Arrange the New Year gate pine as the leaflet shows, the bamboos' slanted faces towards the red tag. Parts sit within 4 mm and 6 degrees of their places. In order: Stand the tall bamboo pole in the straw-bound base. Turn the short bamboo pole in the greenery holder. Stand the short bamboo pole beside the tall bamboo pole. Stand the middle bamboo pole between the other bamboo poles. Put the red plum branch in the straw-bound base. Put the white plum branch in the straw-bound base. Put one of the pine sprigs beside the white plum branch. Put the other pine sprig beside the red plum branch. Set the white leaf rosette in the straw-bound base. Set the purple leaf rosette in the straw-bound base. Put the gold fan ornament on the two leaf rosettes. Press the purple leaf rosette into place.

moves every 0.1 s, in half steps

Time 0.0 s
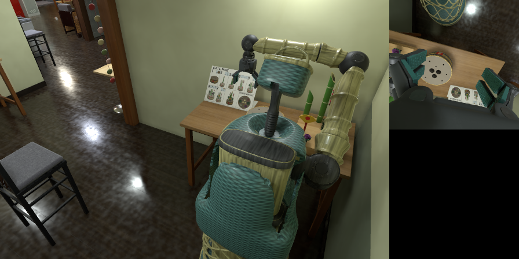C536 R568657570499600500415499552112e676611518

hold
B500500502
B500500506
B500500512
B501500518
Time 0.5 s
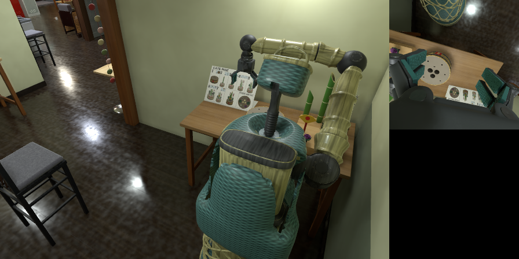C536 R565657570499600500414499550112e675611520

B501500523
R498500500 B501500529
B501500535
B501500540
B501500545
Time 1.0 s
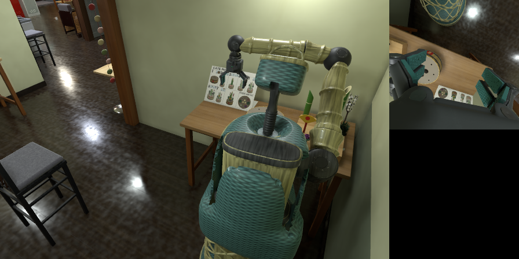C536 R548657570499600500408499539112e665611534

R498500500 B501500550
B502500555
B502500559
B502500564
B502500567
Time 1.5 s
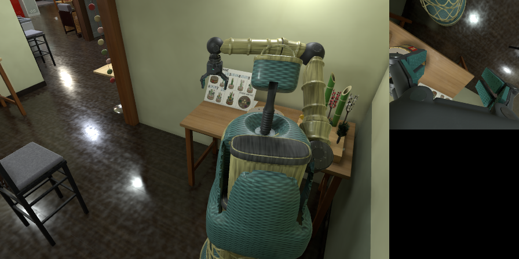C536 R520657563499600500401499517112e643611554

B502500571
B502500574
B502500576
B502500579
R498500498 B502500581
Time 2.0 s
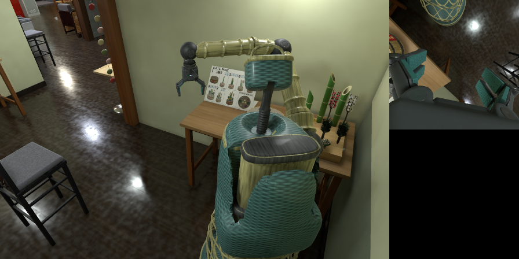C536 R491657548499600499400499491112e608611572

B503500582
B503500583
B502500584
B502500584
B503500583
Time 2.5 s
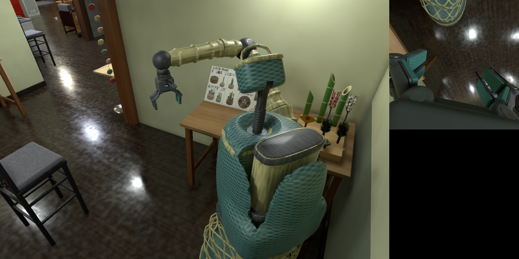C536 R459657516500600499410499457112e565611580

B503500584
B502500582
B502500581
B502500579
B502500577
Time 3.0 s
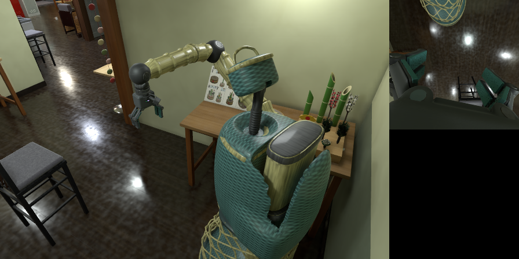C536 R441657481500600499428499431112e523611574

B503500575
B503500572
R500500500 B502500568
B502500564
B502500560
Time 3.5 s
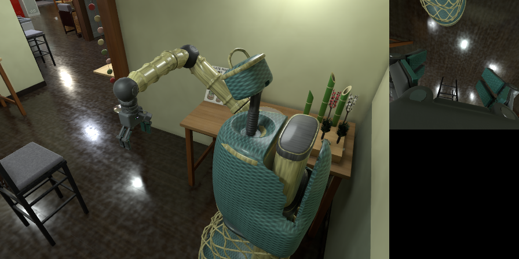C536 R436657451500600499446499416112e489611559

B502500556
B501500552
B501500547
B501500541
R500500502 B501500536
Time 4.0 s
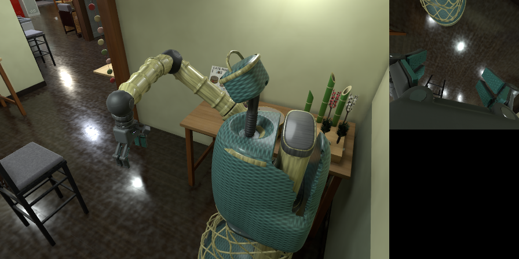C536 R437657425500600499465499406112e469611542

R500500502 B501500531
B501500525
B501500519
R500500502 B501500513
B500500508
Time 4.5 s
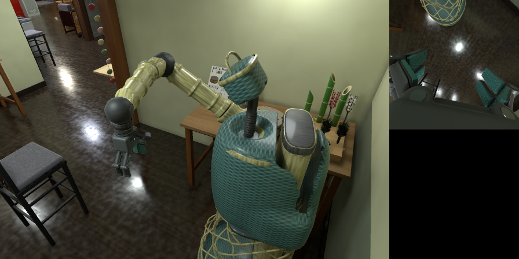C536 R439658415500600499472499404112e460611534

B501500503
B507500500
B516500500
R494502503 B524500501
B532500502
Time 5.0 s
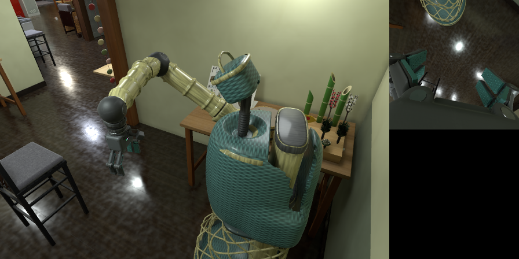C536 R431657418500600499472499404112e453611535

B541500503
B548500503
B554500503
B560500503
B564500504
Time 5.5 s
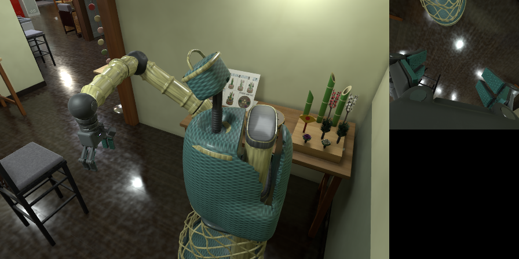C536 R403657424500600499473499404112e426611542

B567500504
B568500503
B569501504
B568501504
B566500501
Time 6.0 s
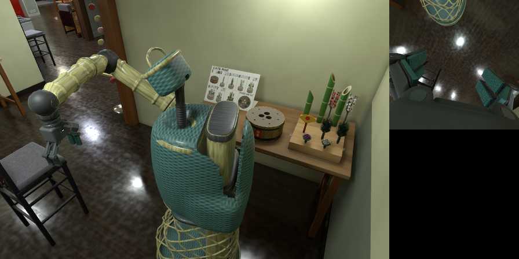C536 R367658432500600499475499403112e389611550

B562500501
B558500503
B552500503
B545500502
B538500502
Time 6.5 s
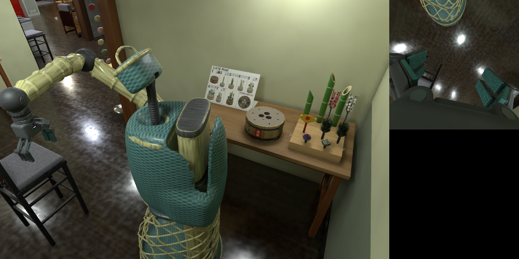C536 R341658438501600499475499403112e359611557

B530500502
B521500501
B512500500
hold
B501500496
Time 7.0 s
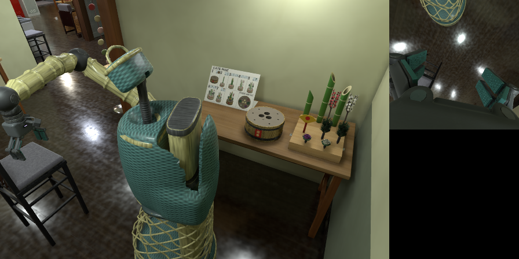C536 R332657440500600499476499403112e349611559

B500500490
B500500484
B501500479
B501500474
B501500468
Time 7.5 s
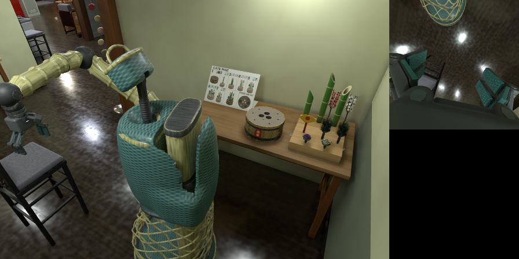C536 R329658450500600499468499405112e354611566

B501500463
R500498502 B502500459
B503500454
B503500449
B502500445
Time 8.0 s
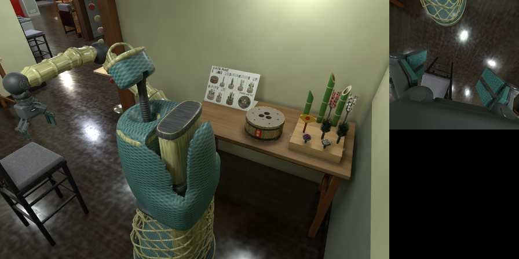C536 R325657473500600499452499412112e369611582

R502500500 B503500441
R502500500 B504500437
B503500434
B503500430
B504500428
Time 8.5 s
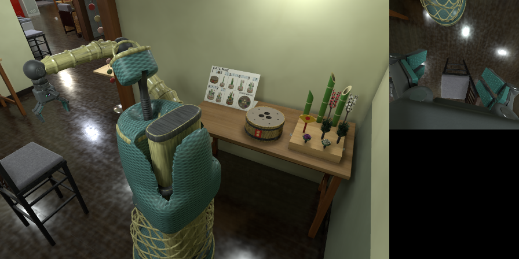C536 R327657506500600499432499427112e396611601

B504500425
B504500422
B504500420
R502498500 B504500418
B505500417
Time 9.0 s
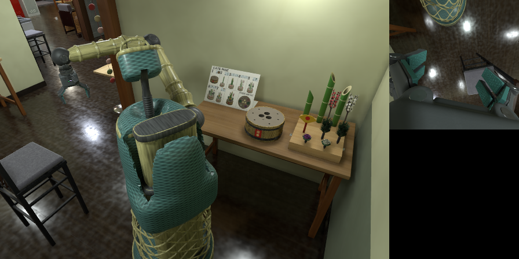C536 R340657545500600499413499451112e433611614

R500500500 B505500416
B504500416
B504500415
B505500415
B505500416
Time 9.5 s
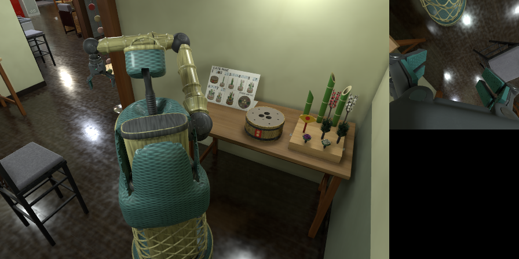C536 R362657576499600499402499478112e476611615

B505500417
B504500418
B504500420
B504500421
B504500424
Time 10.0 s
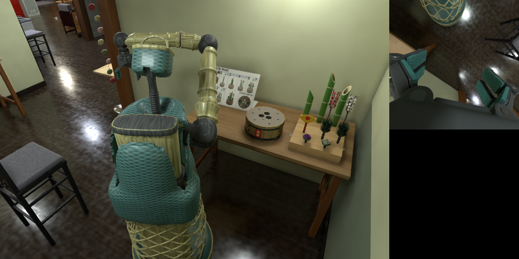C536 R399658603499600499401499513112e516611602

B504500426
B504500430
B504500433
B504500437
B504500440
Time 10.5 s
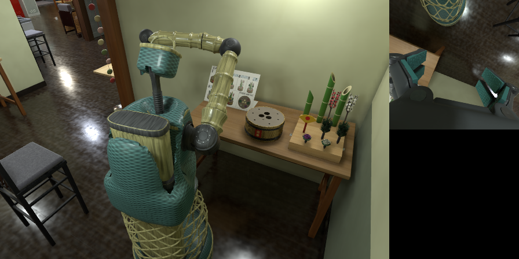C536 R432657614499600500407499538112e545611583

B503500444
R498500500 B503500448
B503500453
R498500500 B502500458
B502500463
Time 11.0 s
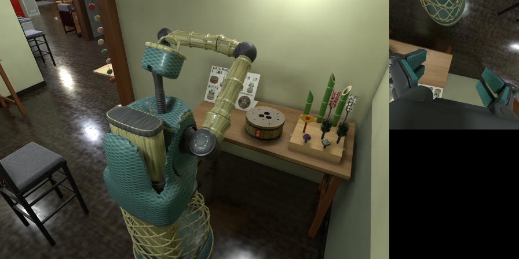C536 R456658617499600500416499554112e562611564

B502500468
R498500500 B501500474
B501500479
B501500484
R498500500 B501500490
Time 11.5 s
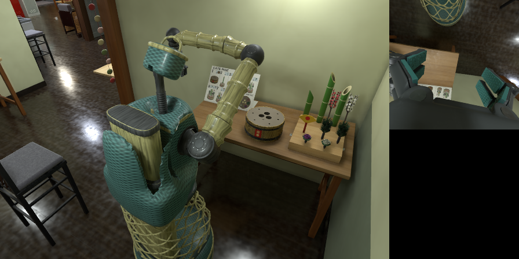C536 R467657616499600500421499561112e569611554

B501500495
hold
hold
hold
R500500502
R507500505502504500500
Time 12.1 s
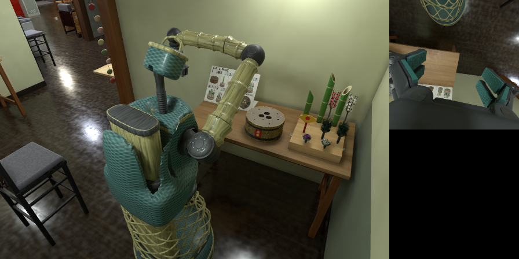C536 R468657616499600500421499562112e570611553

R515502510502510500500
R524502517504518499500
R534504526506524499500
R545504533508528499500
R555504537510534499500
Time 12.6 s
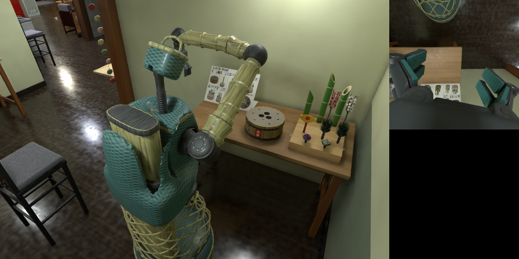C536 R476658622500600505434497575112e573610549

R566504542512542500500
R578504544514546500500
R589504547514550500500
R603502549516556502500
R615502548518558502500
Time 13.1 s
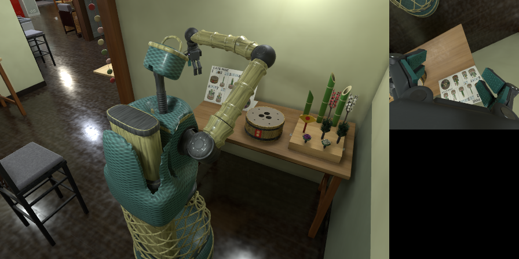C536 R499660635504599516474486596112e581608540

R629500546520562501500
R637500543523566503500
R648498537525568505500e537490441
R659498530525568505500e536488435
R668496523527570507500e536492435
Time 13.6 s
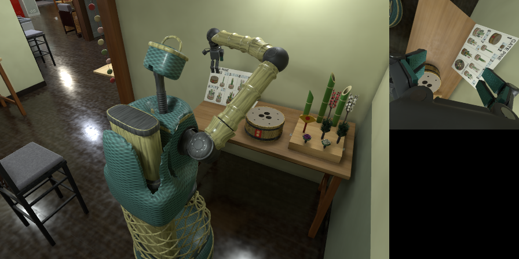C536 R538660646514594530536467587112e591606525

R673496514529570506500e536496435
R678496505529570506500e538500433
R681496493529568508500e535502431
R683498482531566508500e533502427
R682500473531566508500e533504429
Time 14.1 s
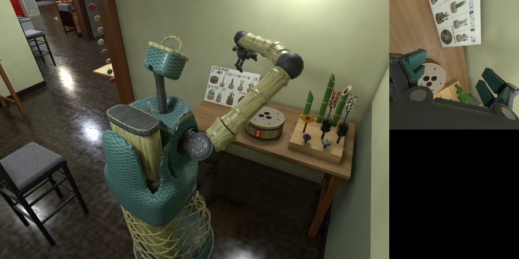C536 R582659646528588539579456542112e601607506

R679502463534564510500e531506429
R674504455533560508500e529508430
R668506446531558508500e526512432
R662508441531556508500e524512434
R651512436531552508500e522514437
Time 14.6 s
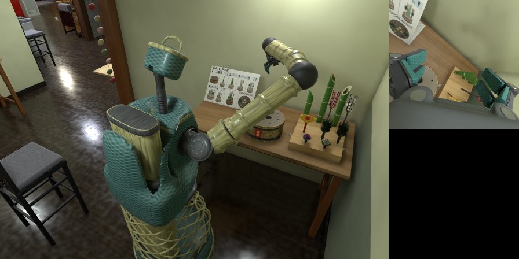C536 R635661632546578543589463472112e609610487

R639516434529548508500e520514439
R628516431527544507500e519516443
R616518431525540507500e515514446
R604520434523536507500e512514452
R593518438523532505500e510514456
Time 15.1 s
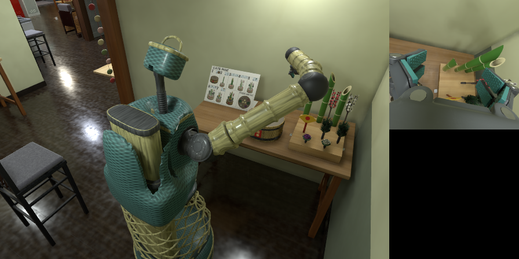C536 R670666613557571541571483432112e614614472

R579518443521528503500e511514460
R568518447517524504500e510514466
R555516455513520504500e507512473
R542512464510516503500e503508479
R533508472508514501500e504506483
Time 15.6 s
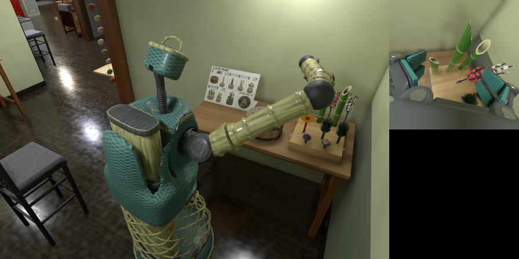C536 R688671599562568539555498416112e616618463

R522506481506510501500e502504488
R511504489
R503500496
hold
hold
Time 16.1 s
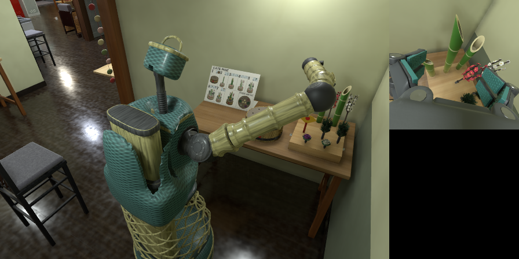C536 R691672596563567538551500414112e617619461

R499500504
R499500504500500500460
R505506507502500500460
R514514512502500500460
R527528521500502498460
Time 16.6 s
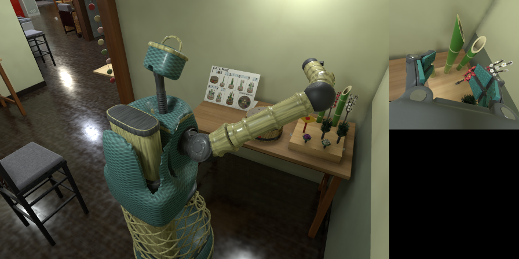C536 R693674598564567538551501414075e617620463

R538542531500502498481
R545548535
R546548530
R540540527
R533534524
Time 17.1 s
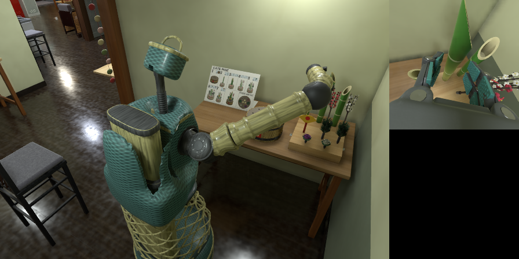C536 R705686606564567537550501413056e621625476

R527530523
R525526519502502500500
R518518514
R511512509
R504504503
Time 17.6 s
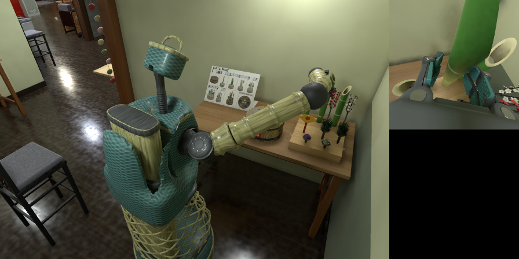C536 R711693611564567537549501413056e622630483

hold
hold
R498498500500500500470
hold
hold
R500498498
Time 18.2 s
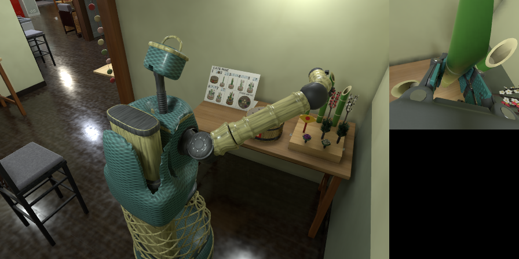C536 R711693611564567538549501413036e622630483

hold
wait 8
R498498500
hold
hold
R496486502
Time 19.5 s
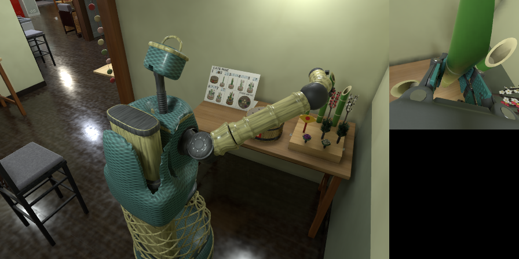C536 R712693611564567538549502413037e622630483

R496470502
R496448501
R496434501
R496436501
R492448499500502498500
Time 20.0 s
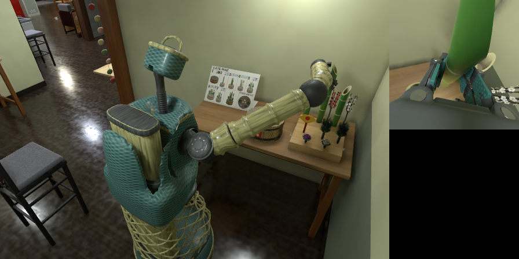C536 R711679611564567537549501413037e620626482

R477458497500506498500
R459464495500512500500
R432460491500520500500
R412454487500528500500
R398450489500534500500
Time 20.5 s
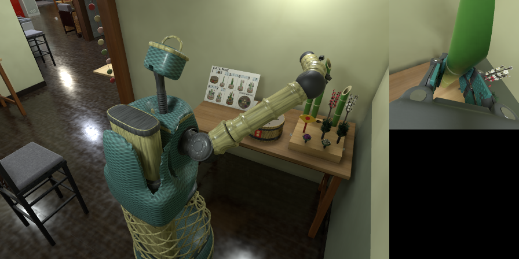C536 R697670609569566528536501407037e614615481

R392452492498536500500
R388458494498540500500
R385462497500542500500
R381468503500544502500
R380474505500546502500
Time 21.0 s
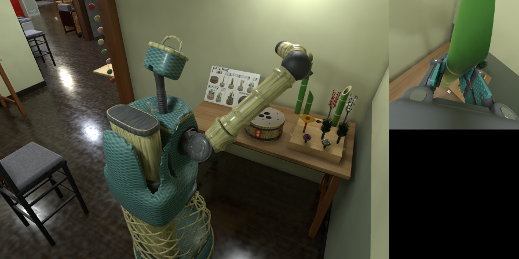C536 R663658608574567498496502400037e600599491

R380482511498548500500
R381488513498550500500
R381496519500550500500
R386502521500550500500
R400508521498546500500
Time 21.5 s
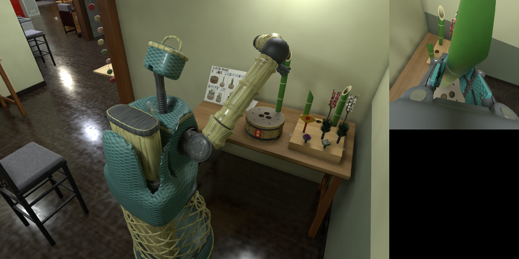C536 R632657612565567466452501412037e583592512

R416512521498538500500e451502575
R440512516500528500500e449496559
R457510512500520500500e449490545
R474510505500512500500e469494528
R488514504500506500500
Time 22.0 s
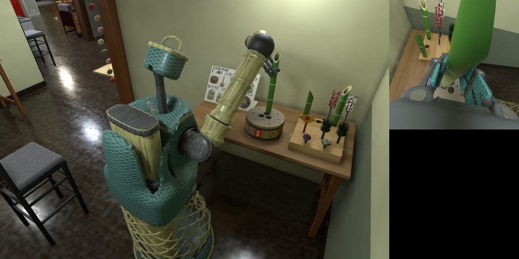C536 R619660615557567453436501423037e572591527

hold
hold
hold
hold
R502500498
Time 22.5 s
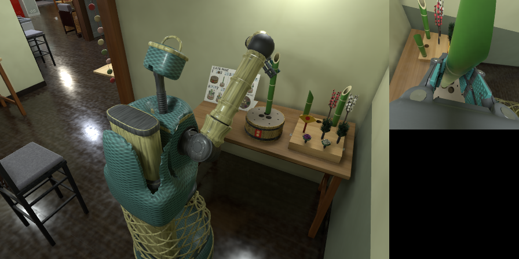C536 R619661615557567452435501424037e572591527

hold
hold
hold
R496500502
R492502503
R492506503
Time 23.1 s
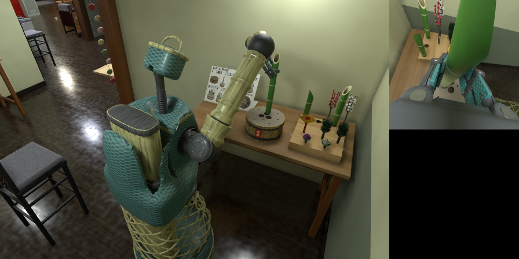C536 R619662615557567452435501424037e572591528

R494508501
R496510501
R498510500
R498510500
R498510502
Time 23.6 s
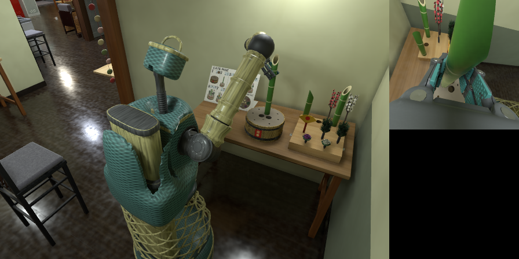C536 R618664616557567452435501424037e572592528

R498508502
hold
hold
hold
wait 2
R500498498
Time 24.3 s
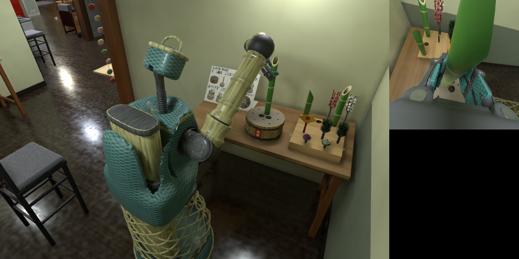C536 R618666616557567452435501424037e572592529

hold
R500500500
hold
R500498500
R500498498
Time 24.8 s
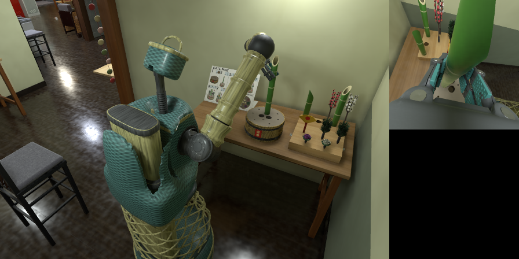C536 R618666616557567452435501424037e572592529

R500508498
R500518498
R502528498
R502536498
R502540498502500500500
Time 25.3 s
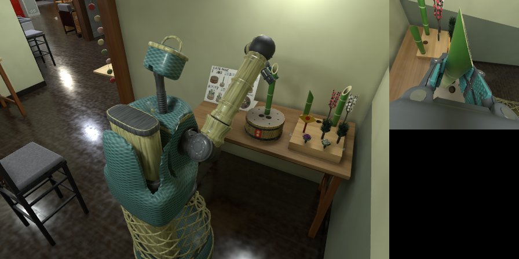C536 R619673615557567452435501424036e574594530

R502538498502500502500
R500528500
R500522500500500502510
R504522499500500502500
hold
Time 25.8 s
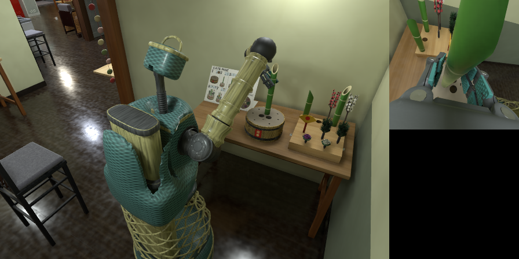C536 R619679615556568453435501424047e575596531

hold
hold
R498500500
R500502502
hold
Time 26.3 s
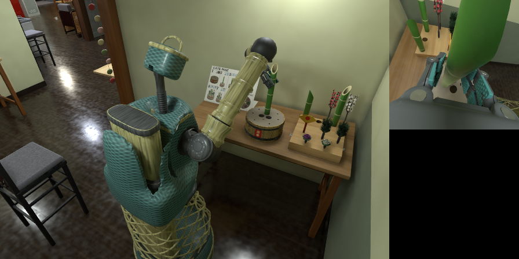C536 R619679615556568453435501424047e576596530

R498498498
hold
R500500500
hold
hold
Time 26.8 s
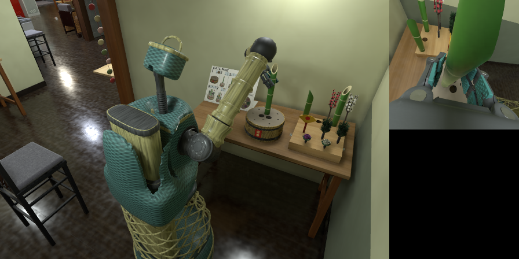C536 R619679615556568453435501424047e576596530

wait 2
R498498500
R493490505
R485480512
R471466524
R460452535500498500500
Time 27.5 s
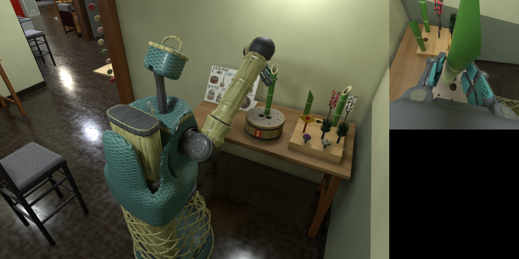C536 R616674618556568453435501424047e573595532

R459442544500496500500
R465440545500492500500
R474442548502486502500
R486442548502480504509
R508452545502472504500
